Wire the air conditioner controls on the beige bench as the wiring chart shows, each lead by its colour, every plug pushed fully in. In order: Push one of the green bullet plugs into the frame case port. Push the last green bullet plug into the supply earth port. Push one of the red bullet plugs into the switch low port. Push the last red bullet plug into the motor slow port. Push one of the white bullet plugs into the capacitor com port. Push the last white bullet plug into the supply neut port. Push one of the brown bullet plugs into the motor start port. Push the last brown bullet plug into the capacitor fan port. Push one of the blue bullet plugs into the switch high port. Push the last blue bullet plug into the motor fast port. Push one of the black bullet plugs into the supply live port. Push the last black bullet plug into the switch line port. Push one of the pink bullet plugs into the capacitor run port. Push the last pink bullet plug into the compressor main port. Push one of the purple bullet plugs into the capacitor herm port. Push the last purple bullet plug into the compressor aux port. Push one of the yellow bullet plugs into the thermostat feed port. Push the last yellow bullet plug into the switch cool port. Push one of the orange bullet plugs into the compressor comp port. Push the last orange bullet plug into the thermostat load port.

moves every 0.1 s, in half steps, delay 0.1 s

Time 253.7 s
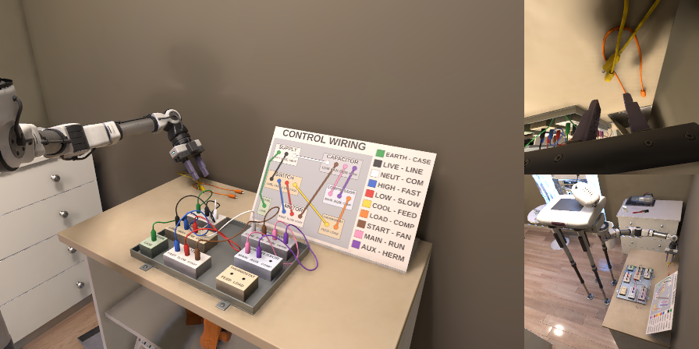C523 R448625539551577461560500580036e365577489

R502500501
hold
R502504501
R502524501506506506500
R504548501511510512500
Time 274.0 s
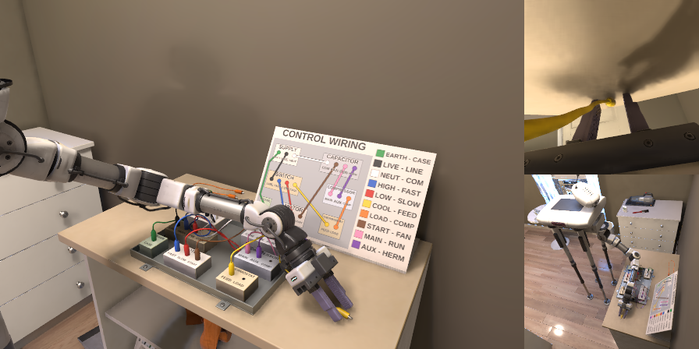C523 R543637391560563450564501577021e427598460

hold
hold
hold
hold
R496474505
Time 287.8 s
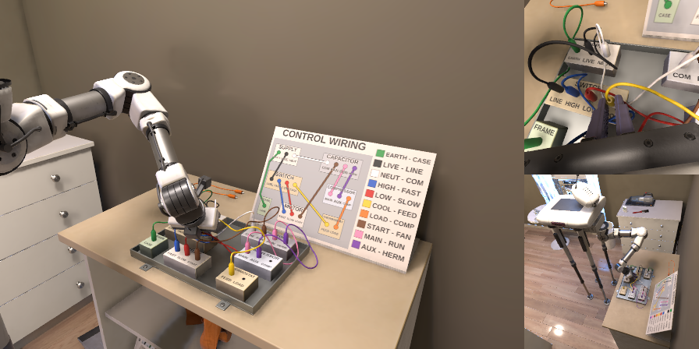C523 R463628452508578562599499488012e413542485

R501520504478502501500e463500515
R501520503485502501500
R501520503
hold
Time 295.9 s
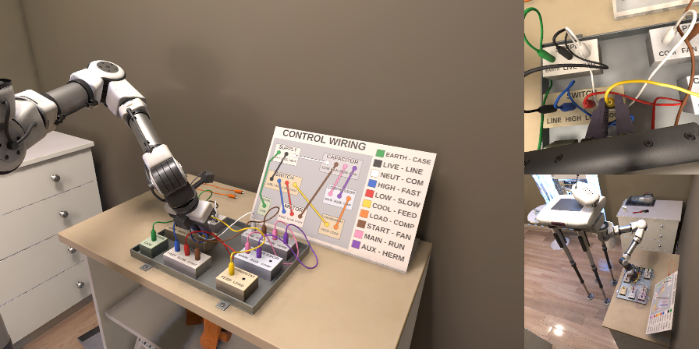C523 R463628452523587543589498455012e397537489

hold
R502500501
hold
hold
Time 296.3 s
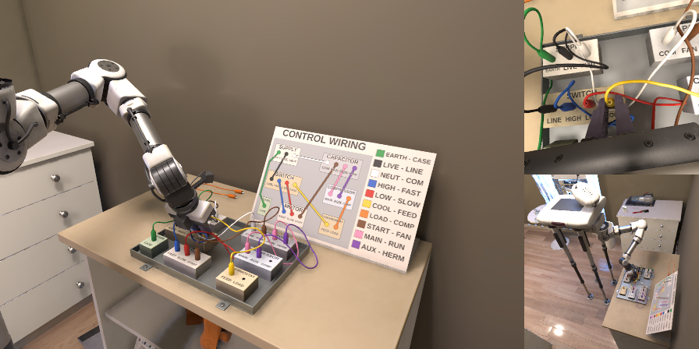C523 R463628452523587543589498455019e398536489

hold
R499496497
R494476487
R490448480500498500500e496466494
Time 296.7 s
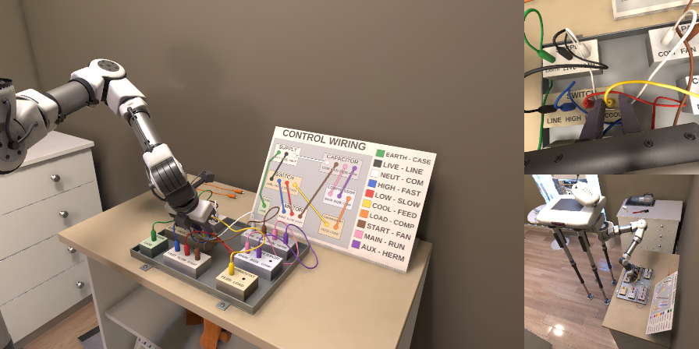C523 R463627452523587543589498455023e397535489

R488410485497494501500e475440494
R492384499492490504513e451440496
R496374518487484506500e434466503
R501382536480476508500e431500511
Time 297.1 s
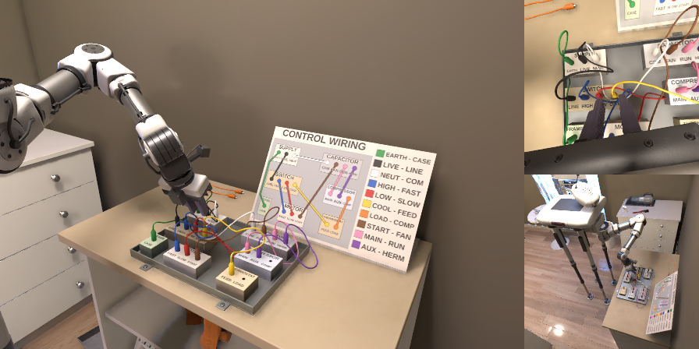C523 R461608450520589541591498459023e392526488

R502410564469460511500e434522514
R505442586456444511500e446528512
R510472596449436506500e454540512
R512490597447436501500e460548512
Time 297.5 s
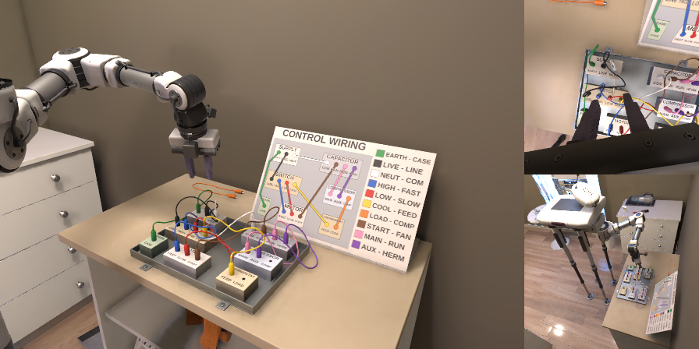C523 R462590467502599516600498496036e377530491

R514502597447436495500e463556511
R516506598449434489500
R520520599451434482500
R524536601453436476500
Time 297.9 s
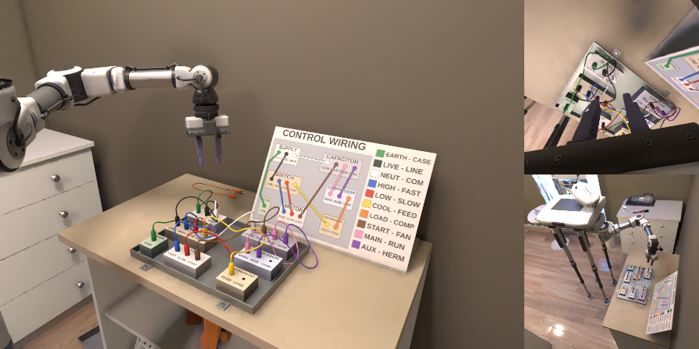C523 R465591485507598483593500537036e371539493

R524558599459438472500e465592499
R526574595464440469500e466596493
R524588592469444467500e470600488
R525592590473446466500
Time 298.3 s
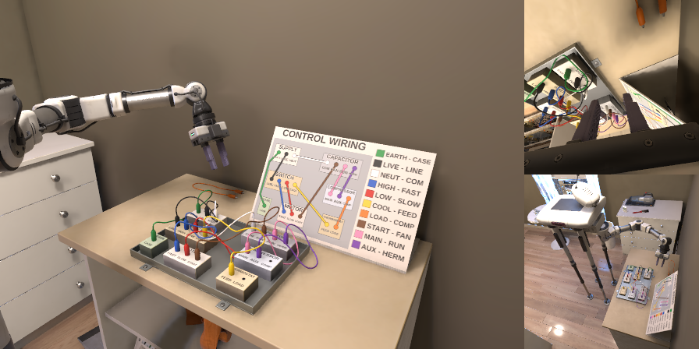C523 R471605508542583464564500577036e363563492

R522590585480450466500
R521580576485454468500
R515562562490464473500
R511542542496476482500
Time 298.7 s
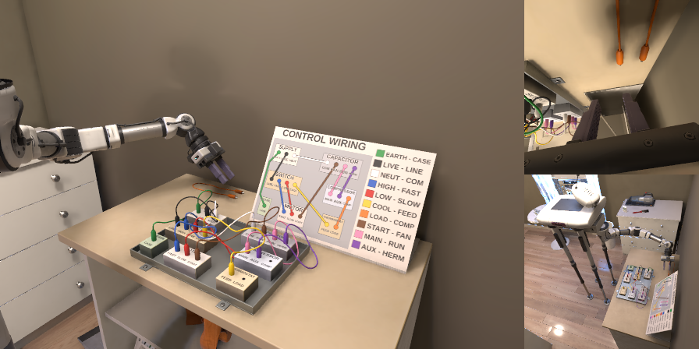C523 R474622524570566472536501593036e361582487

R506520521499488489500
R502506507
hold
hold
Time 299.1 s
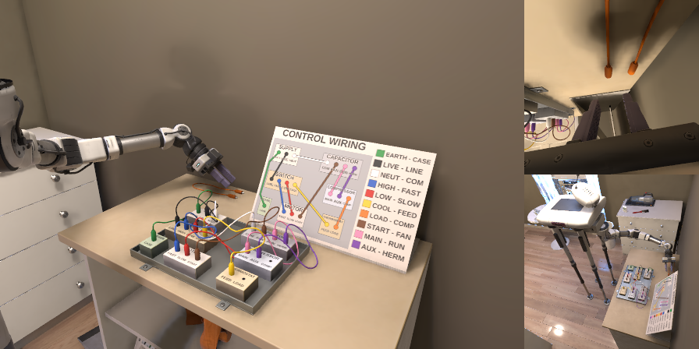C523 R475624527574563475531500595036e361586485

hold
hold
R503498499
hold
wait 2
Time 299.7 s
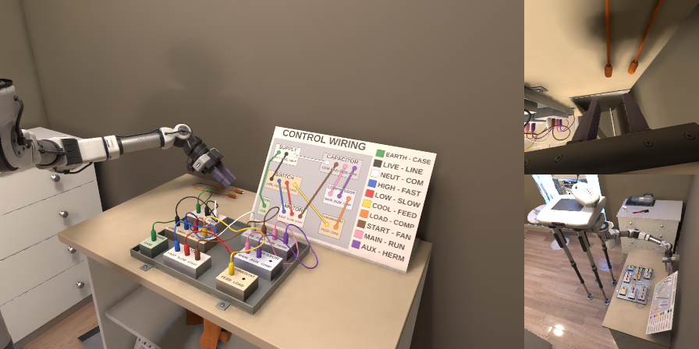C523 R475624527574563476531500595036e361586485

R499518502e504500501
R501534503
R503546503499500502500
R503548503
